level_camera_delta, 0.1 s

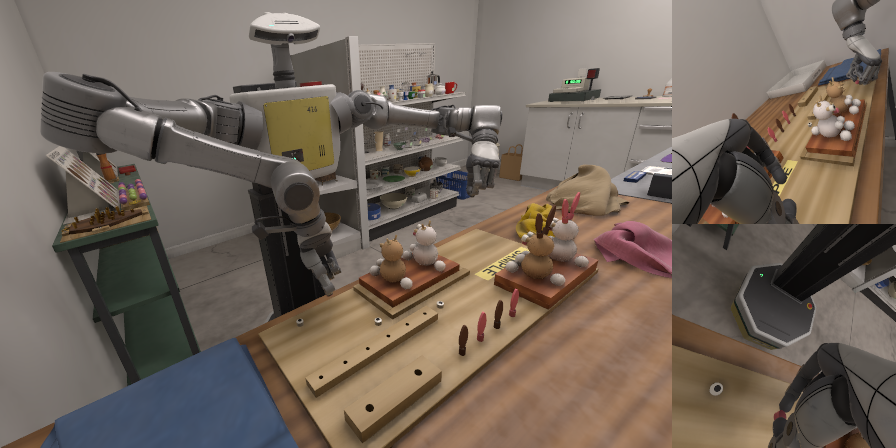R -47 383 537, 33 85 -42, -12 48 87, 1, tips 18 38 122, 19 63 124, 7 47 76, -11 44 68. L 337 296 810, -21 97 -15, 18 18 97, 9, tips 17 -33 122, 18 -69 124, 7 -47 80, -11 -43 71. Base. Camera 441, -4 39 92, 100 9 0

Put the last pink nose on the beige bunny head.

R505496515490486505499t500502499i500499500m500500500r500500500 L500500500500500500499t499500500i500500500m500500500r500500499 B500500500
